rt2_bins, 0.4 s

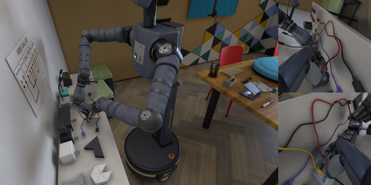R 533 -181 28, 56 -35 -75, 8 92 -37, 0, tips 18 37 106, 19 54 108, 7 43 67, -10 40 59, -21 40 53. L 505 30 38, 61 -5 -79, 9 100 0, 1, tips 18 -35 107, 18 -57 108, 7 -45 63, -10 -43 55, -22 -42 50. Base. Camera 523 799 710, -37 -74 -57, -89 46 -2

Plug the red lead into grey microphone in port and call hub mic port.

0 137 126 128 128 128 128 255 128 128 129 128 128 128 128 129 126 128 129 127 128 129 127 128 128 128 128 128 128 255 128 128 128 128 128 128 128 128 128 128 128 128 128 128 128 128 128 128
